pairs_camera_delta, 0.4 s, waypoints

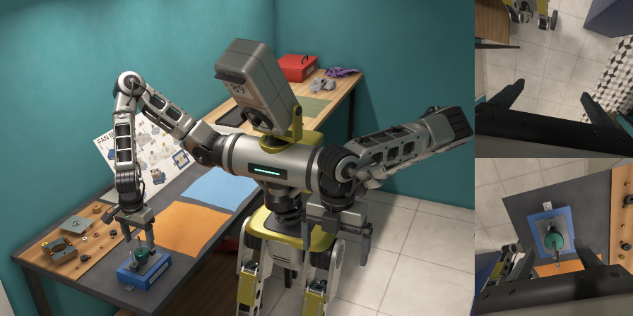R -291 249 1374, 6 88 47, -88 -18 44, 76. L 201 193 956, 7 88 47, 88 17 -44, 110. Base. Camera 970, -7 -88 -47

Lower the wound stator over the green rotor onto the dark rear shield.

R: position x=-3 y=-35 z=-19 rotation rx=-0.2 ry=+0.0 rz=-0.1 grip=+3 | L: position x=+0 y=+0 z=+0 | base forward=+0 left=+0 turn_left=+0.0
